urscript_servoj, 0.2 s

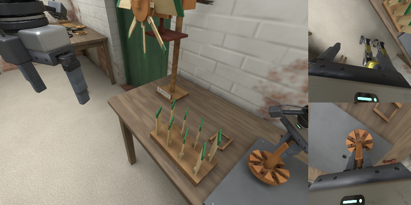R joints 97 52 -105 98 -87 80 -56, 463 -258 169, 0 0 -100, 98 20 0, 18. L joints 5 119 23 127 -50 92 -137, 278 294 376, 0 0 -100, 0 -100 0, 110. Torso joints 456. Base. Camera 121 29 540, 73 26 -63, 34 -94 0
servoj([1.6925, 0.9037, -1.8399, 1.7038, -1.5188, 1.3889, -0.9851]) # right
rq_move(214) # right
servoj([0.0807, 2.0842, 0.3978, 2.2211, -0.8776, 1.6006, -2.3959]) # left
rq_move(0) # left
set_torso([0.456])
set_base([0.000, 0.000, 0.0000])

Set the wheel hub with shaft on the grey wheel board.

servoj([1.7428, 1.0864, -1.9005, 1.8512, -1.5431, 1.3787, -0.7335]) # right
rq_move(254) # right
servoj([0.0811, 2.0840, 0.3974, 2.2221, -0.8787, 1.6004, -2.3954]) # left
